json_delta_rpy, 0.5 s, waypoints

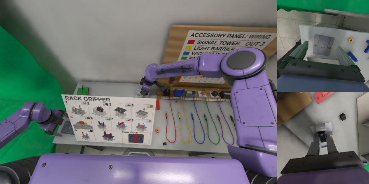R 526 -28 906, 6 17 -98, -94 33 0, 27. L 286 435 899, 0 0 -100, 100 -10 0, 94. Base. Head 1 58. Camera 120 2 1536, 54 1 -84, 3 -100 0

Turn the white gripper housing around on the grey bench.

{"right": {"position": {"x": 3.7, "y": 11.4, "z": 7.7}, "rotation": {"roll": -9.8, "pitch": 3.5, "yaw": -0.3}, "grip": 0.71}, "left": {"position": {"x": 0.0, "y": 0.2, "z": -0.2}}}
